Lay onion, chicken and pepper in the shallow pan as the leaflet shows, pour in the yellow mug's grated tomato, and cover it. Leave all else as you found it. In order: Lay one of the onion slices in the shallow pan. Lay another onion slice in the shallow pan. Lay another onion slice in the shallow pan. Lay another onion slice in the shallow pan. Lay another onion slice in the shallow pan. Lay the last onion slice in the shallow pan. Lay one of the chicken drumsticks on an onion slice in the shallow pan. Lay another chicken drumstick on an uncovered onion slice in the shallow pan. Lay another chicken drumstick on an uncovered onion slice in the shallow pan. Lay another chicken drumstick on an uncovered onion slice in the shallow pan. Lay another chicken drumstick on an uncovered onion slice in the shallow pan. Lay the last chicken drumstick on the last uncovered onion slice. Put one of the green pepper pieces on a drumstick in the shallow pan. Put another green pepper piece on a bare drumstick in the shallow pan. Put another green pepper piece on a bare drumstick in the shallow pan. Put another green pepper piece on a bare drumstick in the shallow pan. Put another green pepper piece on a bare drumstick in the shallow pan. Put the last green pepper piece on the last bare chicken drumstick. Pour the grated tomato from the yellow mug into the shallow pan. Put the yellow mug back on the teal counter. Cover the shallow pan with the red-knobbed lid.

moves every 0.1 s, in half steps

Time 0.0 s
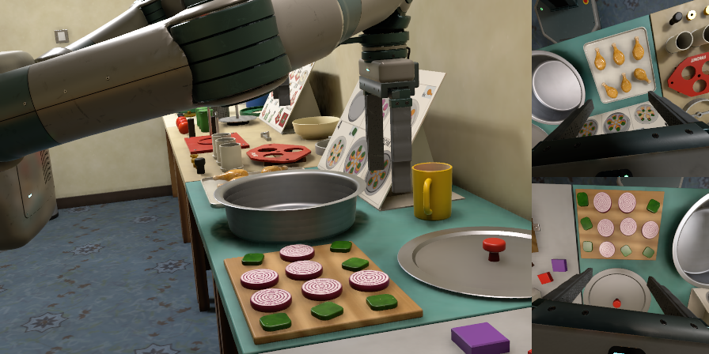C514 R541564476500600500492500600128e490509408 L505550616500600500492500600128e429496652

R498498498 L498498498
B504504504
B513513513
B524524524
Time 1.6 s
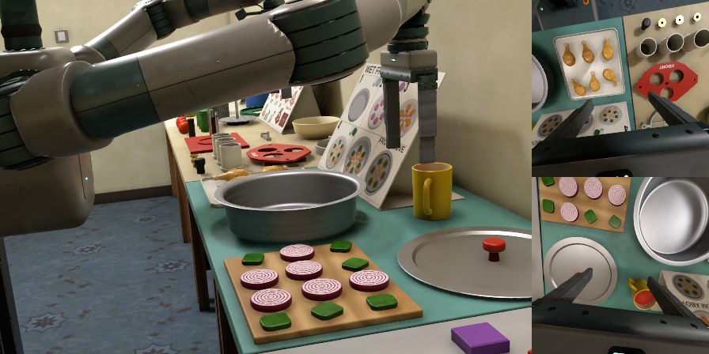C514 R557564515500600500480500598128e515509442 L505550650500600500480500598128e425496676

hold
hold
hold
hold
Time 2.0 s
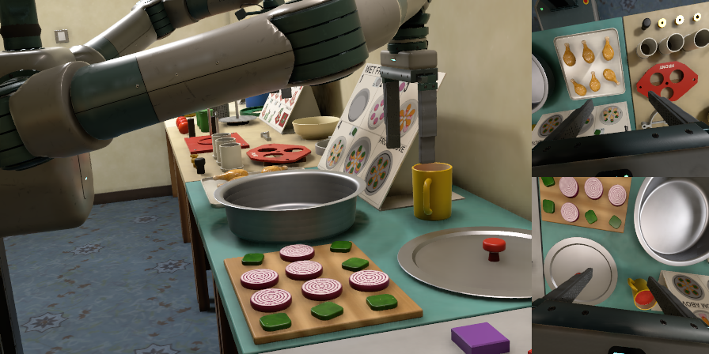C514 R557564515500600500480500598128e514509442 L506550650500600500480500598128e426496676

R477498491500502500460
R454498481500506500460
R422498466500522500460
R395498456502540500471
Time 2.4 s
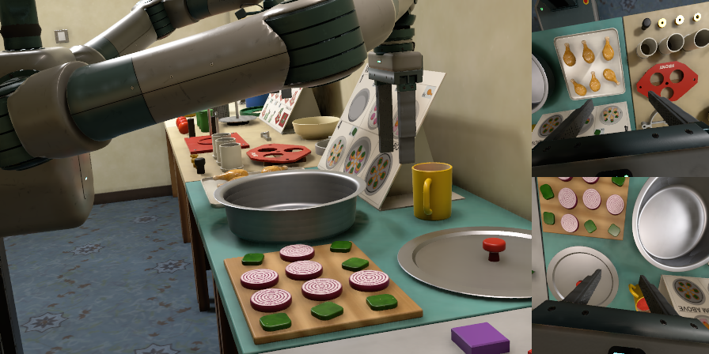C514 R549564511500600500487500599073e513509437 L505550650500600500480500598128e426496676

R374498447502562500500
R365498445502576500500e462484413
R359500443500586502500
R359508443500588502500
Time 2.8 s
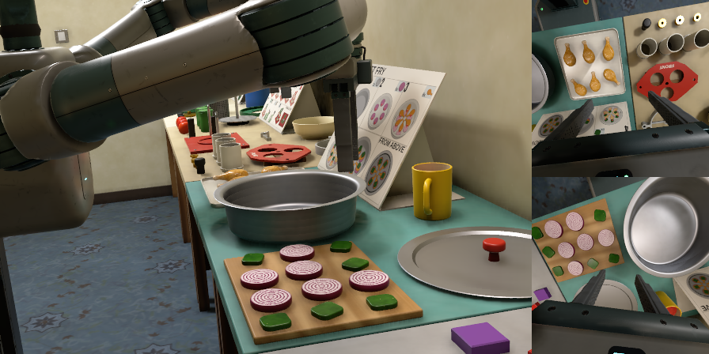C514 R527564502501600500530499595069e507507422 L505550649500600500480500598128e426496676

R368534448499588504500
R384562452501584504500
R412590465501566504500e484534459
R441602475500546502500e494540473
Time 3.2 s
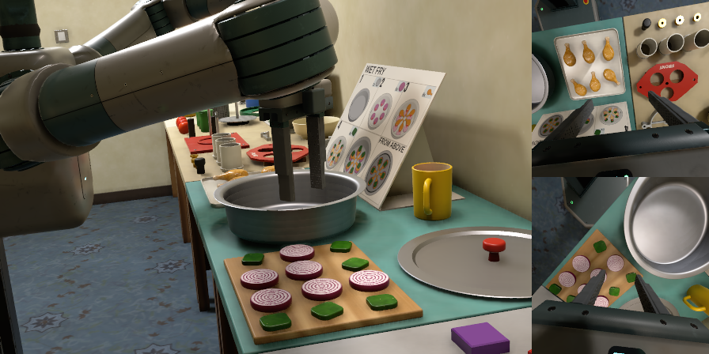C514 R509575495501600500569499573069e502509411 L505550649500600500480500598128e426496676

R468590487500526502500
R483566493
R492540497
R496524497
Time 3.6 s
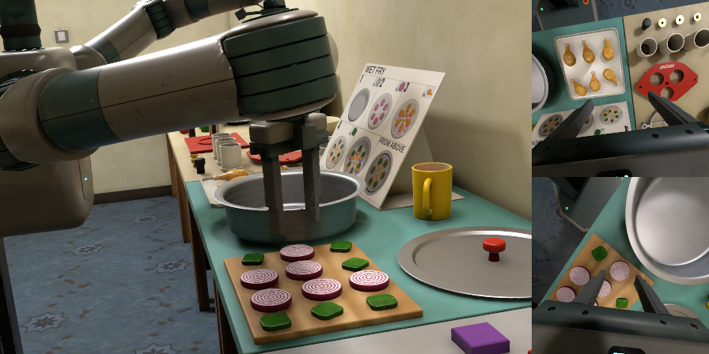C514 R506586494500600500574500567069e502514409 L506550649500600500480500598128e426496676

hold
hold
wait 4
R496498497
hold
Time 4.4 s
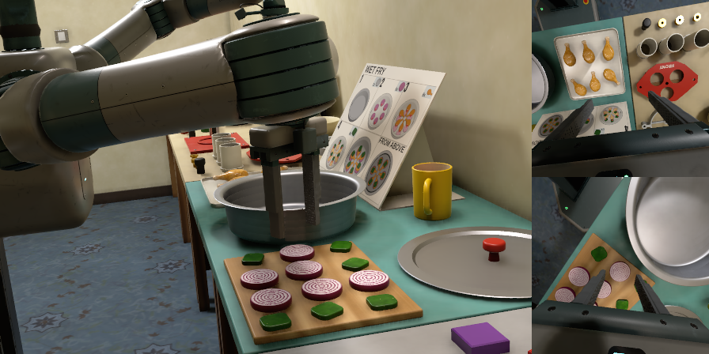C514 R506587494500600500574500567069e502515409 L505550649500600500480500598128e426496676

hold
hold
R498518498
R498540498
R498552498
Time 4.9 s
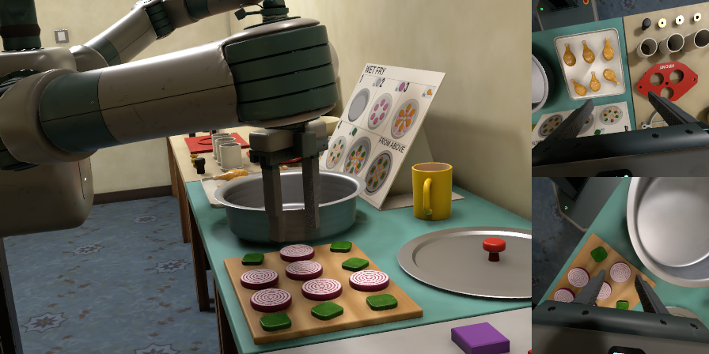C514 R506590494500600500574500567069e502517409 L505550649500600500480500598128e426496676

R498550498
R498538498
R498524498
hold
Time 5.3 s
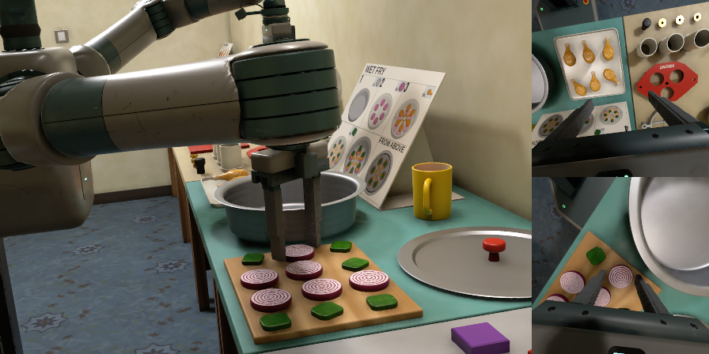C514 R506597493500600500574500567069e503522409 L505550649500600500480500598128e426496676

hold
R498500500
hold
hold
R498498500500500500483
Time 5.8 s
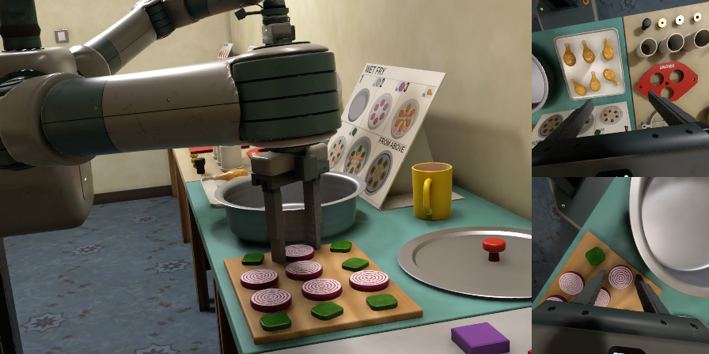C514 R506598494500600500574500567069e503522409 L505550649500600500480500598128e426496676

hold
hold
hold
R498486498
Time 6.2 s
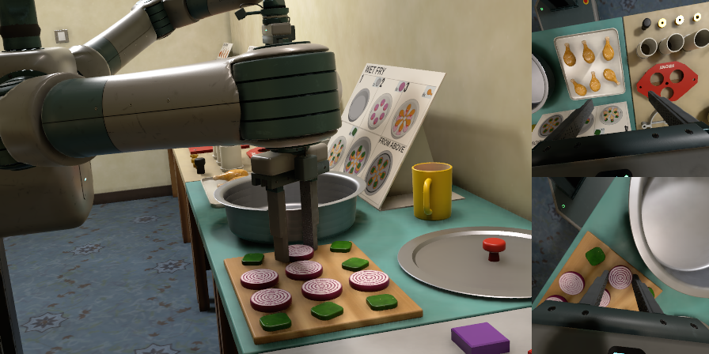C514 R506598494500600500574500567054e503522409 L505550649500600500480500598128e426496676

R498466498
R499432506e497456504
R497400518500504500500
R495394548500510500500
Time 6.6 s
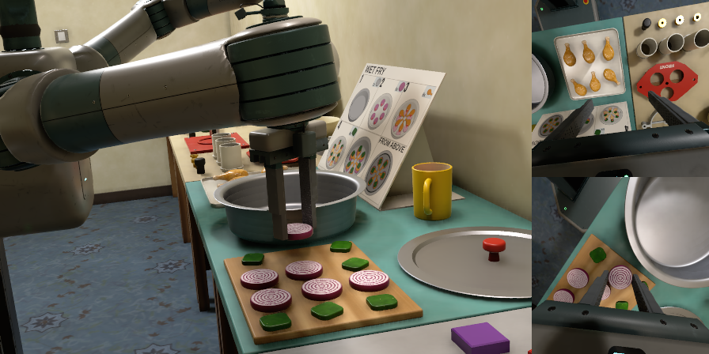C514 R506588494500600500575500567054e503516410 L505550649500600500480500598128e426496676

R493414588500520500500
R492448622500528500500
R491474642500532500500e554464650
R490490650500534500500e547468657
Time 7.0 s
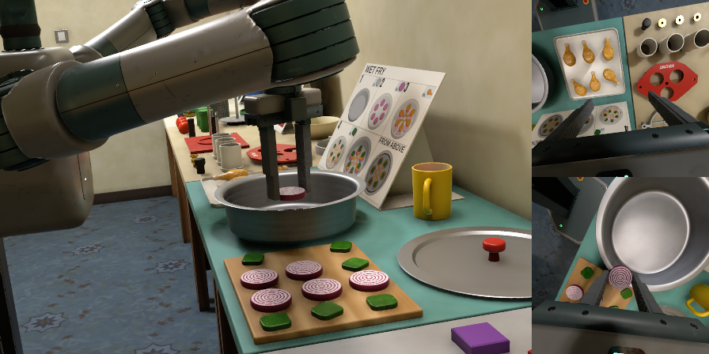C514 R505577515500600500584500553054e510507428 L506550650500600500480500598128e426496676

R489496652500536500500e539476658
R489502652502536500500e529486658
R489508652502536498500e521496655
R490524650502534498500e514506652
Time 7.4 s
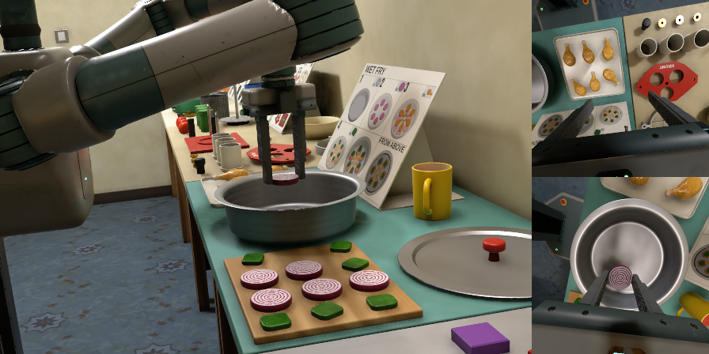C514 R503578542500600499594501534054e515503455 L505550650500600500480500598128e426496676

R491542644502532498500e508522647
R492566624502526498500e505540626
R494590594502518498500e506558598
R495594560e504558565
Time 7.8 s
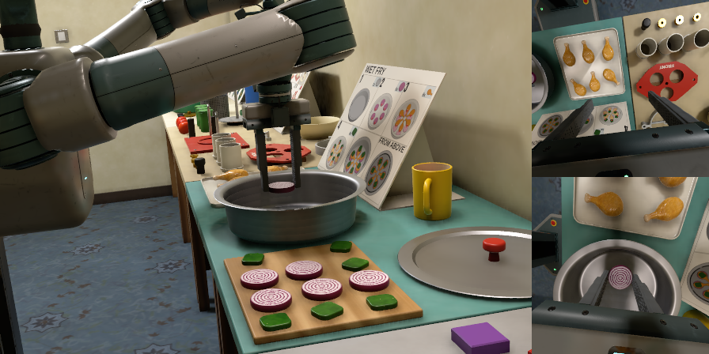C514 R501589562500600499598500520054e516508478 L505550650500600500480500598128e426496676

R498582528
R501556508
R500534500
R500518498
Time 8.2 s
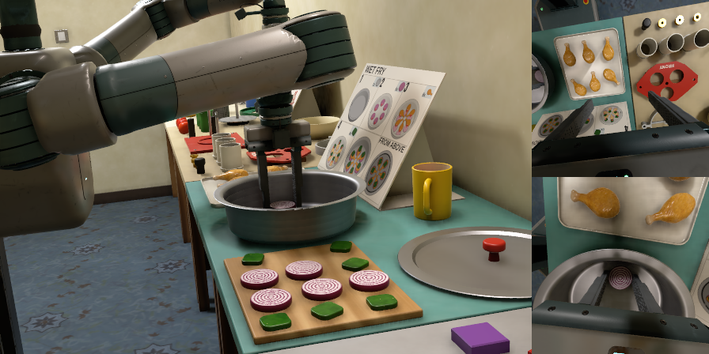C514 R501599565500600500598500520054e517515483 L505550649500600500480500598128e426496676

R498508498
R498502498502500500500
hold
hold
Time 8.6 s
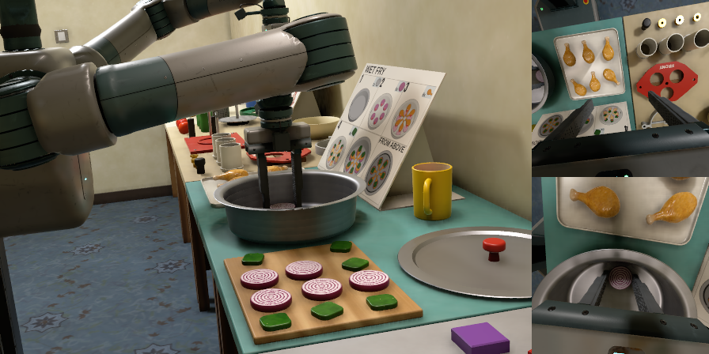C514 R501600565500600500598500520054e517516482 L505550650500600500480500598128e426496676

R498498498500500500514
hold
hold
hold
R498494498
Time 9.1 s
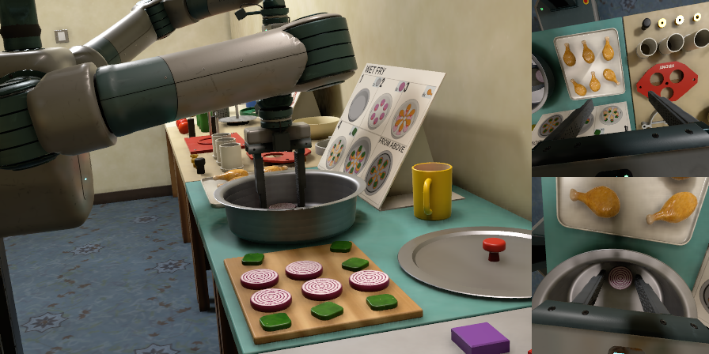C514 R501600564500600500598500520068e517516482 L505550650500600500480500598128e426496676

R499476496
R499450492
R501418468500504500500
R503400438500510500500
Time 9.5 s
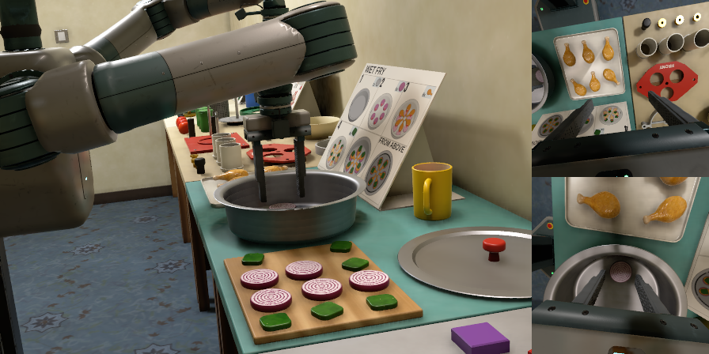C514 R502591562500600500598500519068e516512480 L505550650500600500480500598128e426496676

R505406400500522500500
R505424369500532500500
R506448351500540500500e487464355
R508466341500546502500e479474345
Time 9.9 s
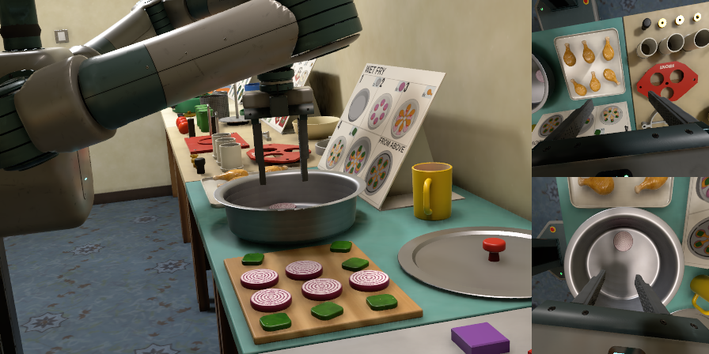C514 R503579541501600501600499500068e515503460 L505550649500600500480500598128e426496676

R508482337498550502500
R508492337498550502500
R506498335498550502500
R508502335498550502500e443510340
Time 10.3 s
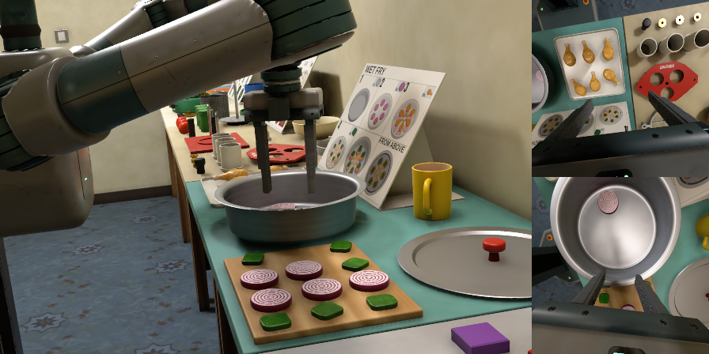C514 R505577514500600501596500472068e510501432 L505550650500600500480500598128e426496676

R508506335498548500500
R506514339498544500500
R505524347498534500500
R505534361500524502500
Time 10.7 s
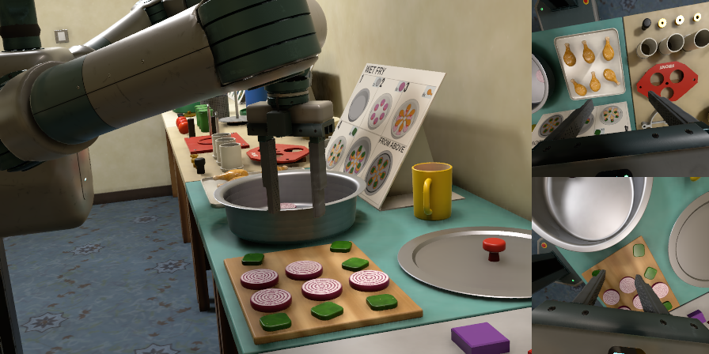C514 R507580487501600501586500449068e498505405 L505550649500600500480500598128e426496676

R506540394498514502500
R502538430e462528446
R501530464498502500500
R500520486
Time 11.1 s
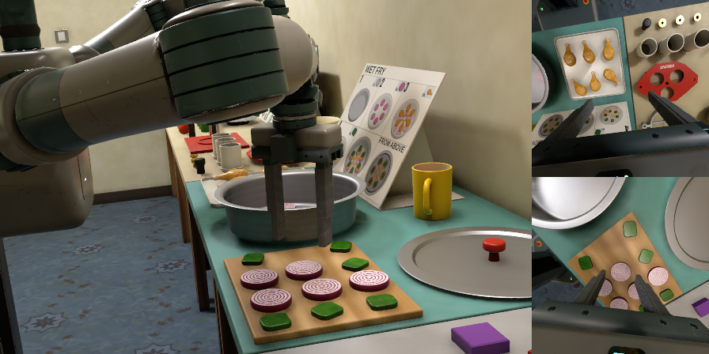C514 R508586475500600500584500446068e489512393 L505550649500600500480500598128e426496676

R499510496
hold
hold
R498500500
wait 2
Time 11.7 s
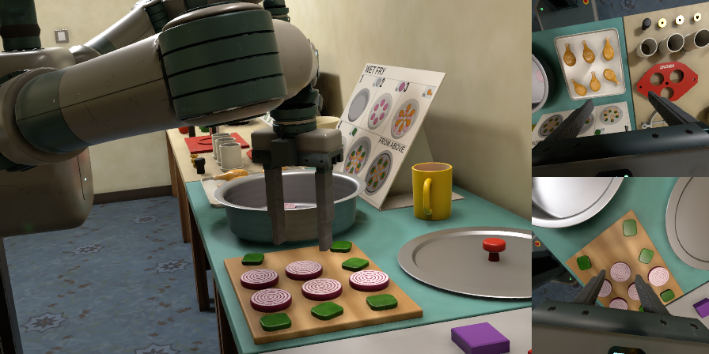C514 R508587475500600500584500446068e489512393 L505550649500600500480500598128e426496676

hold
R498520498
R497540495
R497552495
R498548498
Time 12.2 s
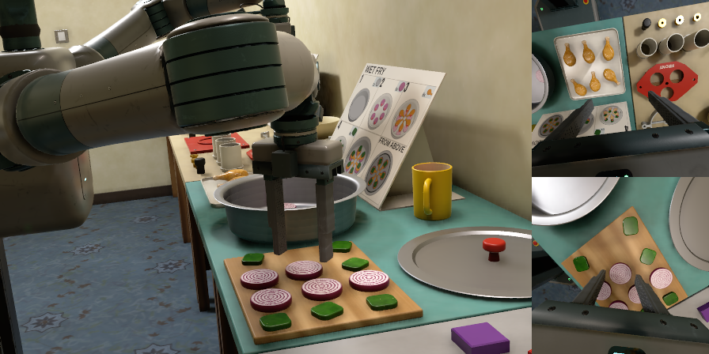C514 R507592475500600500584500446068e489515392 L505550649500600500480500598128e426496676

R498536500
R498524500
R498512500
hold
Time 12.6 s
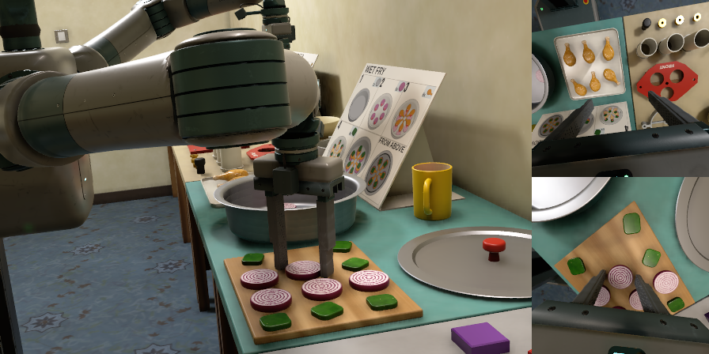C514 R508598475500600500584500446068e490518393 L505550649500600500480500598128e426496676

hold
hold
R498498500500500500484
hold
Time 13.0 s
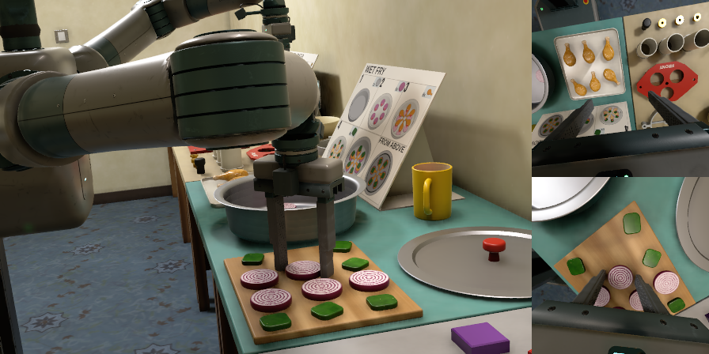C514 R507598475500600500584500446057e490518393 L505550649500600500480500598128e426496676

hold
hold
R498494500
R498478500500500500497
R499454504
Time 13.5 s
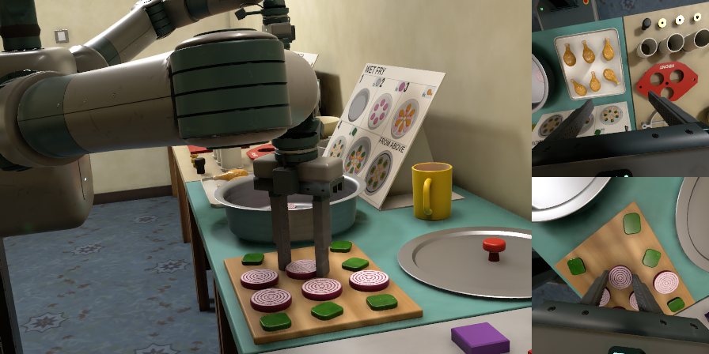C514 R507597475500600500584500446055e490518393 L506550649500600500480500598128e426496676

R503424523e511458522
R507406550500502500500e526440544
R511410587500506500500
R517428614500510500500
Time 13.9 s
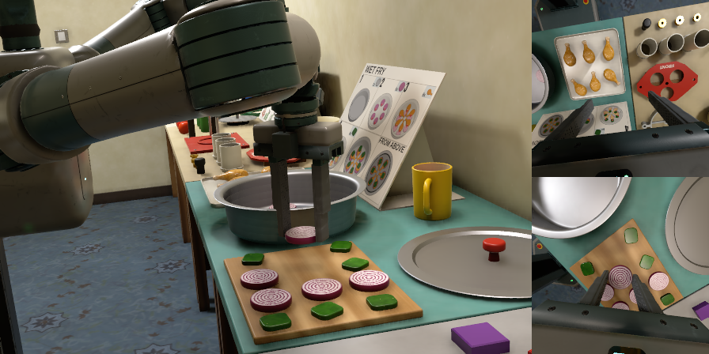C514 R509583482500600500583500445054e493509399 L505550649500600500480500598128e426496676

R518452634500512500500
R521470643500514500500e572460640
R521484647500516498500e567470648
R520494649500516498500e559476648
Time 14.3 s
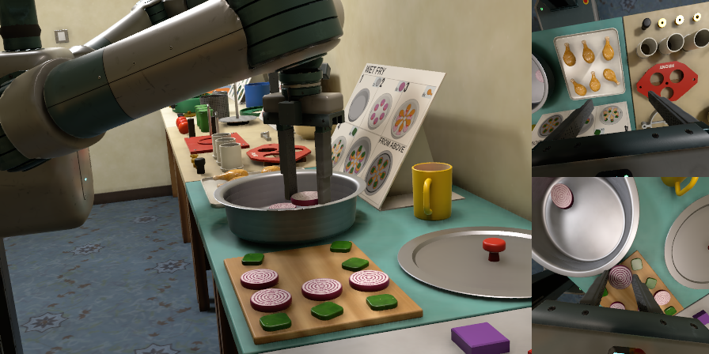C514 R512577505500600499579500438054e505502421 L506550649500600500480500598128e426496676

R520498649502516498500e551490649
R522502649502516498500e541494648
R523508647502518498500e533502646
R521518645502516498500e527510646
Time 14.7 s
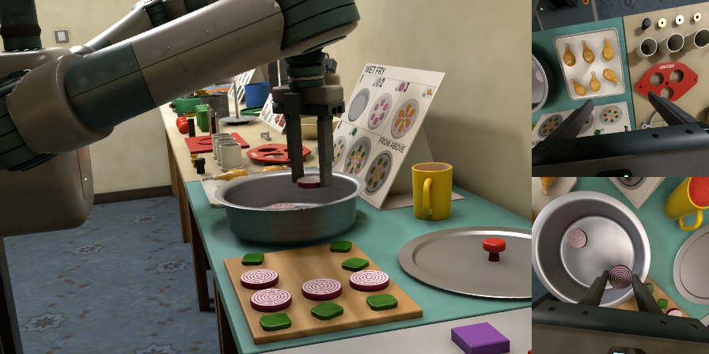C514 R516577531500600499572500431054e513499447 L505550650500600500480500598128e426496676

R520536638502514498500e521524641
R520556626502512498500e517538630
R515580599
R512594569
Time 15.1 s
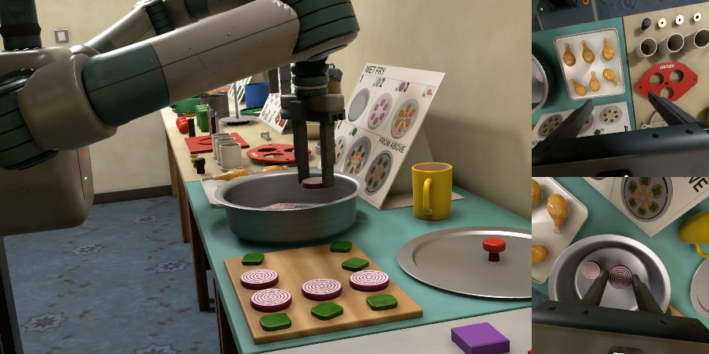C514 R519584551500600499567500426054e516504470 L505550650500600500480500598128e426496676

R507586535502502498500
R504568513
R502542502
R498524498
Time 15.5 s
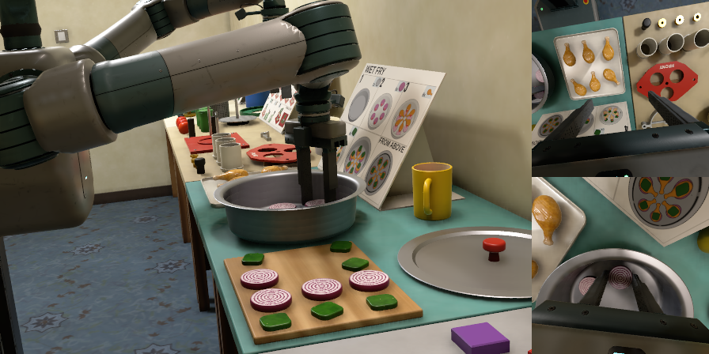C514 R520598558500600499566500425054e517512475 L506550649500600500480500598128e426496676

R498512498
hold
hold
hold
hold
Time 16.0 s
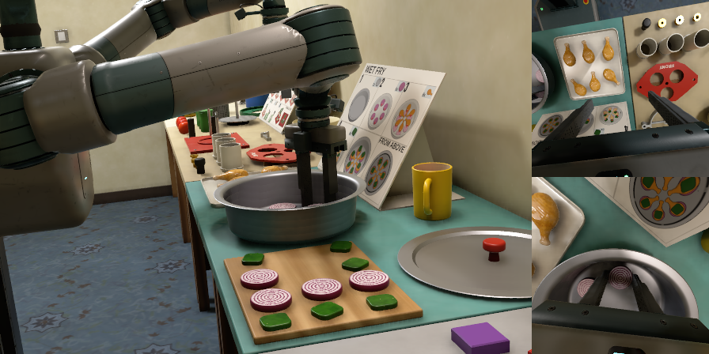C514 R520600558500600500566500425054e517513475 L505550650500600500480500598128e426496676

hold
R499498496
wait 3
R500500498
hold
hold
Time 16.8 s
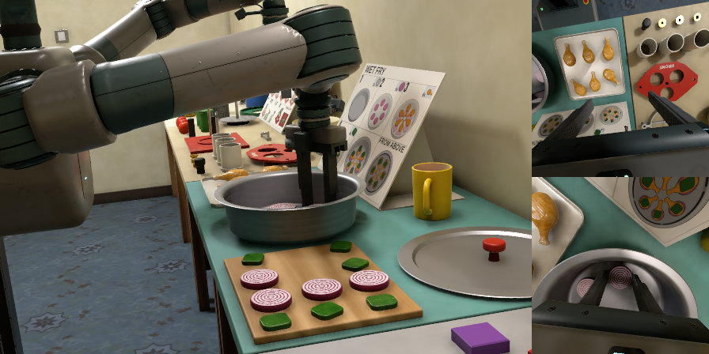C514 R520600558500600500566500425054e517513475 L505550650500600500480500598128e426496676

R498500498500500500514
hold
hold
hold
R498494498
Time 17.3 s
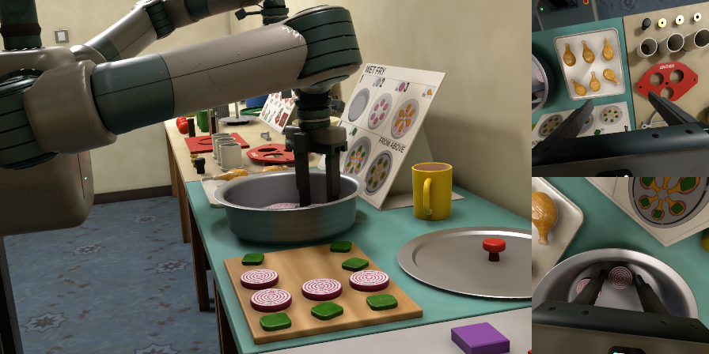C514 R520600558500600500566500425068e517513475 L505550650500600500480500598128e426496676

R498476498
R497452493
R490422474500504500500
R481404449500510500500
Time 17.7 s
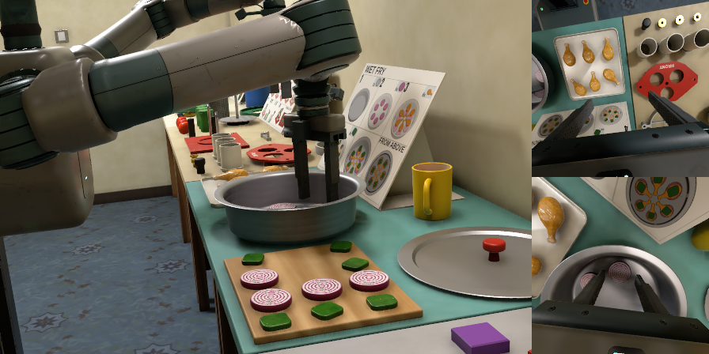C514 R519592556500600500565500424068e517510473 L506550650500600500480500598128e426496676

R470406417500524500500
R462422389500538500500e481440394
R457444370500552500500e476448377
R452462361500560502500e471458370
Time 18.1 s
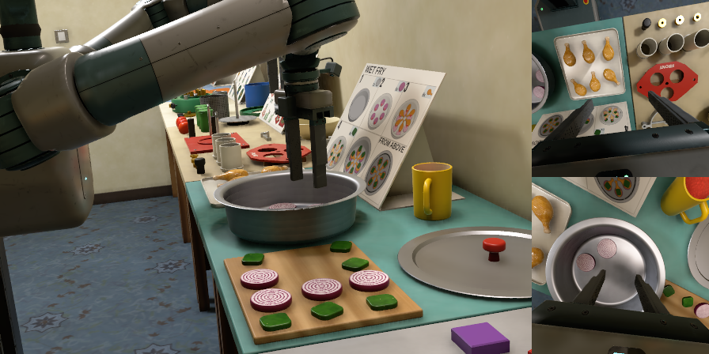C514 R513579538501600500547500412068e514499456 L505550649500600500480500598128e426496676

R451478357500566502500e465470365
R449488355500568502500e460480365
R447494355500568502500e454488364
R447498355500568502500e446494362
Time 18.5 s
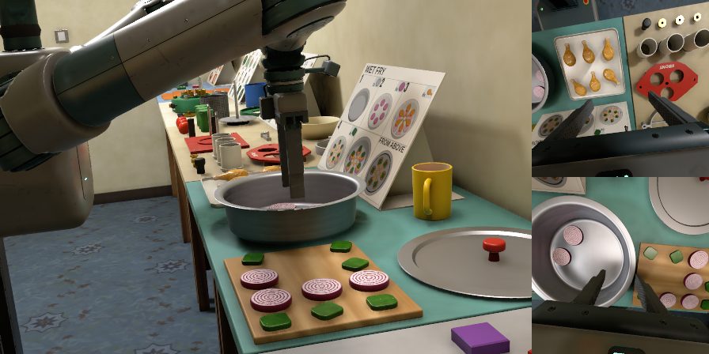C514 R505577514501600501509501400068e507494433 L505550650500600500480500598128e426496676

R449502355498568502500
R449506355498568502500
R449510355498562502500
R449516357500554502500
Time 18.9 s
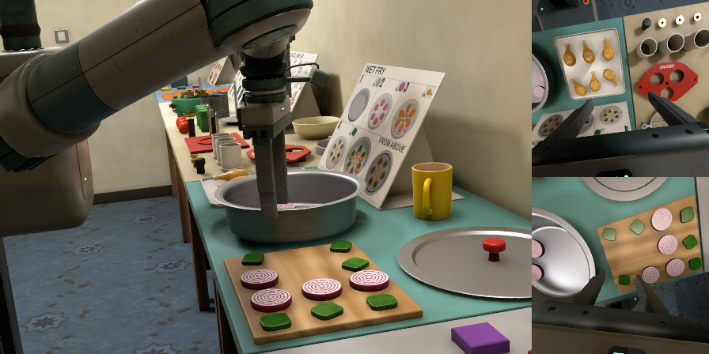C514 R497578490501600501472501404068e496495409 L505550650500600500480500598128e426496676

R453526366500540502500e414548374
R459534383498526502500e421552391
R468538414498514502500e441544422
R480536446
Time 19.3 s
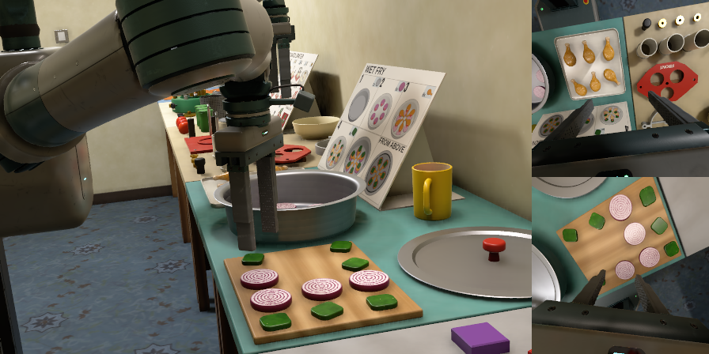C514 R491584471500600501457501410068e482504388 L505550649500600500480500598128e426496676

R490530472
R496520489
R497510495
hold
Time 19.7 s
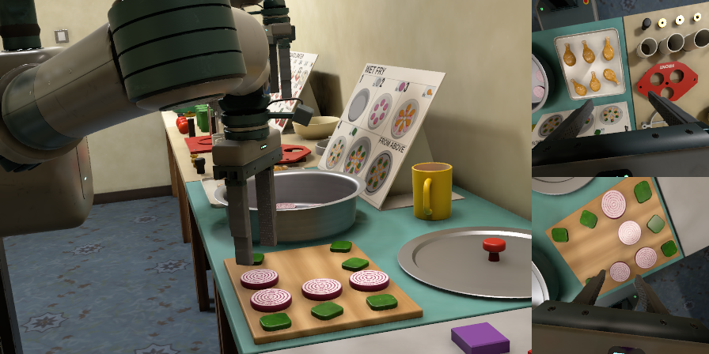C514 R490587469500600500457500410068e480507386 L506550649500600500480500598128e426496676

hold
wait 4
R498498502
hold
hold
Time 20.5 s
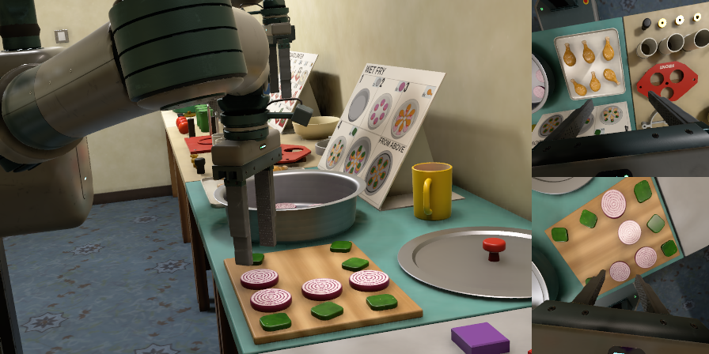C514 R490587469500600500457500410068e480507386 L505550649500600500480500598128e426496676

hold
hold
R498520500
R500540502
R498554502
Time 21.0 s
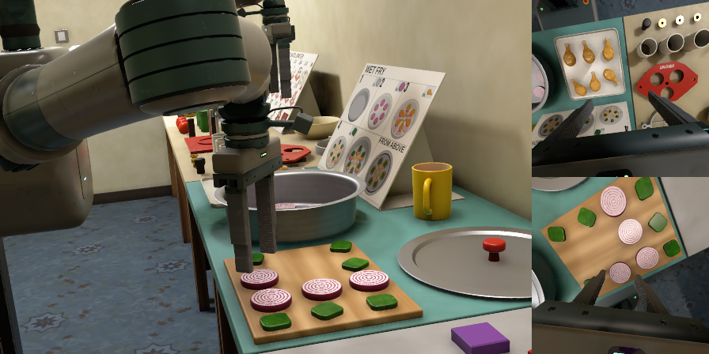C514 R490591470500600500457500410068e481508386 L505550649500600500480500598128e426496676

R500550502
R498536500
R498524500
hold
